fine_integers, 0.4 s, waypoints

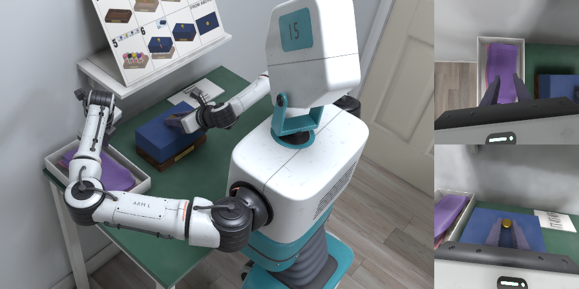R 542 -106 134, 81 -4 -59, -5 -100 0, 27. L 602 150 141, 30 -12 -95, 10 -98 15, 37. Base. Camera -263 754 1194, 41 -58 -70, -76 -64 8
54187,-10588,13398,27796,-669,14075,2653,60232,15002,14142,29643,1837,4496,3704,0,0,0

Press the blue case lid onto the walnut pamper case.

54311,-10606,12753,27792,-669,14081,1693,60226,15005,14144,29644,1837,4496,3704,-2,-3,2
